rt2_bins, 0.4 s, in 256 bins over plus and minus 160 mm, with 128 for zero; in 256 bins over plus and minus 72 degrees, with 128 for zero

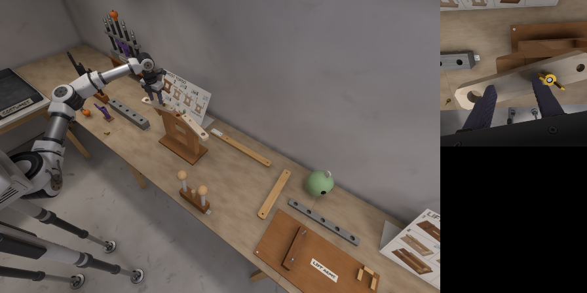R 853 87 319, 0 -1 -100, 17 -99 1, 51. Base. Camera 338 -689 1050, 51 33 -79, 59 -81 5

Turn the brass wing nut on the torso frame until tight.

0 143 109 127 128 128 128 138 128 128 128
